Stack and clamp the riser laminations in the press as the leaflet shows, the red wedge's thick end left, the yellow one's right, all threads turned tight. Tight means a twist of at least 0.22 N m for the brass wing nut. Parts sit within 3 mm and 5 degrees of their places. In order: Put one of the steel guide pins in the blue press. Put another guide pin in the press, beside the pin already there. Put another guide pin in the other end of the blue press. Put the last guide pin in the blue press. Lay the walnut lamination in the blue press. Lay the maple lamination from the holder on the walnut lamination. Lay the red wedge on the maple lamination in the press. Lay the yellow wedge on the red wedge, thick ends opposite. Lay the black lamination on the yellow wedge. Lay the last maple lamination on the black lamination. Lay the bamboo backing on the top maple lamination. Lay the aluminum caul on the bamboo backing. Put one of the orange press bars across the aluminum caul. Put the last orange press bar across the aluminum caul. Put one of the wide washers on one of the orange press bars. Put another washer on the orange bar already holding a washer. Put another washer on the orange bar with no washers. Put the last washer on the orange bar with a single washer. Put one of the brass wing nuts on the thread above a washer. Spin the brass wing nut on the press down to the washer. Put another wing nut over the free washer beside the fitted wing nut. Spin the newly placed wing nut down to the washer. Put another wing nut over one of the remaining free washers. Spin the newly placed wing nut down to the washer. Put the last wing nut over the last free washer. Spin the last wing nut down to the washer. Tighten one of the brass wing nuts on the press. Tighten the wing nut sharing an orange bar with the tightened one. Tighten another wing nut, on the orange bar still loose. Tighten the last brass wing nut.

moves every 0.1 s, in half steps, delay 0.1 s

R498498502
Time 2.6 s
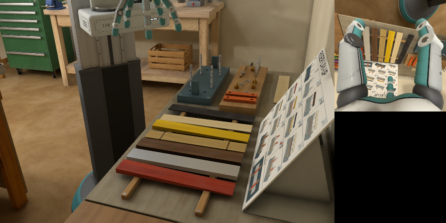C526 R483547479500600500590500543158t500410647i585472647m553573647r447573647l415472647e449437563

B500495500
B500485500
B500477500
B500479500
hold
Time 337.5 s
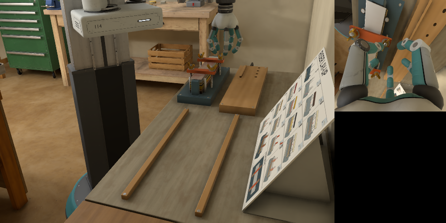C526 R554593580500600500563500423058t500464647i536488647m522531647r478530647l463488647e487453581

R494496506498394500500t500502499i498501499m499499499r501499499l501500499
R494498506498394498500t500507498i491503497m495493497r505493497l507502497
R496498506500396500500t500501500i498501500m499499500r501499500l501500500
R496498506500396500500t500501500i498501500m499499500r501499500l501501500
R496498508500394500500t500507498i491503497m494492497r505492497l509503497
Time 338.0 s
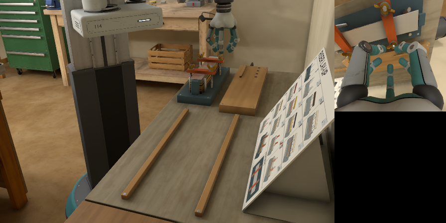C526 R553593581500600500599500512043t500471646i527491645m518524645r483524645l472491645e487452582

R494498508500394500500t500499501i501500501m500500501r500500501l500500501
R494498506500396500500t500498501
R494498506498396500500i506498502
R496500506498394500500
R496500506500400500500
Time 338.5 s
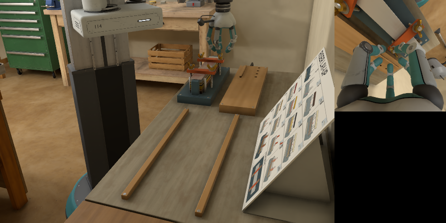C526 R552593583500600500544500590044t500470647i528491647m518524646r483524646l472491646e486452583

R496500504500412500500
R494502504500432500500
R496506502500458500500
R496506502500480500500
R498502500500492498500
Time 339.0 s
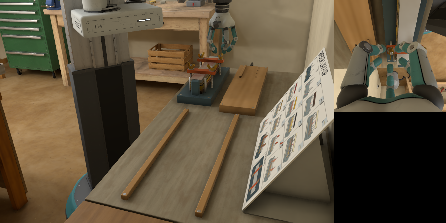C526 R552594584500600500474500597045t500469647i529491647m518525647r482525647l471491647e487452583

hold
hold
hold
hold
R498500500500488500500t500503500i497501500m498497500r501498500l502501500
R498500502500472500500t500504498i494502498m497495498r503495498l505502498
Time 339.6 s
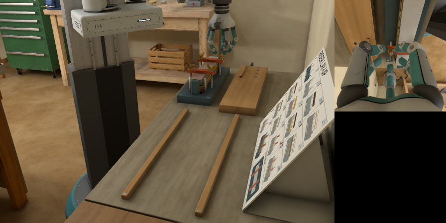C526 R552594584501600500469500595045t500469647i529491647m518525647r482525647l471491647e487452583

R500502502500446502500t500502500i499500500m499499500r501499500l501501500
R500504502500426502500t500502499i497501499m498497499r502497499l503501499
R500506502500422500500t500506498i492502497m495493497r505493497l508502497
R500506502500430500500t500501500i499500500m499499500r501499500l501500500
R500514500500450500500t500498501i502499501m501502501r499502501l498499501
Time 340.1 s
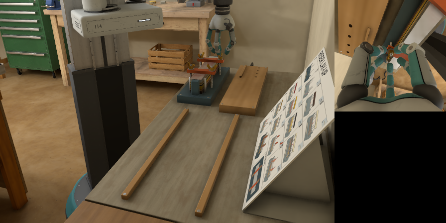C526 R552596585500600500422500563031t500475645i523493645m514519645r486519645l477493645e489454583

R500520500500474500500t500496502
R498522500500490500500t500498501
R498518500t500501501i500500501m500499501r500500501l501500501
R498510500t500505500i496501500m498496500r502497500l504501500
Rt500505500m497496500r503496500
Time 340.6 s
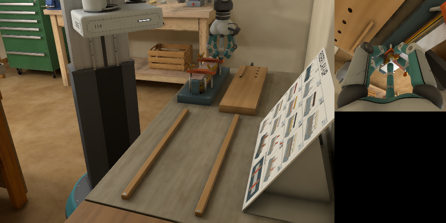C526 R553601585499600500412499547038t500472647i526491646m516522647r484522646l474491647e492456583

Rt500506500i495502500m497496500r503496500l505502500
Rt500505500i496502500m497496500r503496500l505502500
Rt500505500i496502500m497496500r503496500
Rt500506500i495502500m497496500r503496500l505502500
Rt500505500i495501500m497496500r503496500l505502500
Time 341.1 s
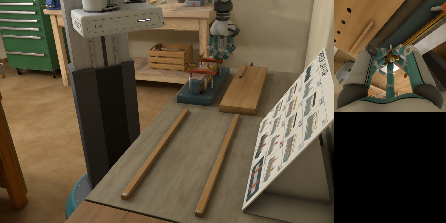C526 R553601585499600500412499548024t500481647i520494647m512516647r488517647l481494647e492456583

Rt500506500i495501500m500500499r503495500l505502500
Rt500506500i495502500r500500499l506502500
Rt500506500i495502500r500500499l506502500
Rt500506500i495502500l506502500
Rt500506499i494502499l507503499
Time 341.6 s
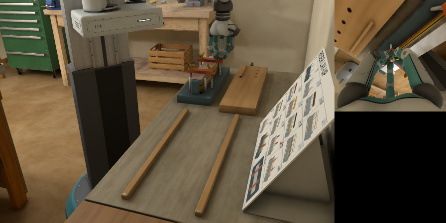C526 R553601585499600500412499548017t500489647i514496647m512516647r489515647l487495648e492456584

Rt500501499i499500499l509503500
Rt500504498i496501498r502498499l510503500
Rt500508495i489503494m494493496r506491495l512503492
R494502500t500514492i482505489m490487491r510486490l518505485
Rt500517489i478506485m487483488r513483487l522506480
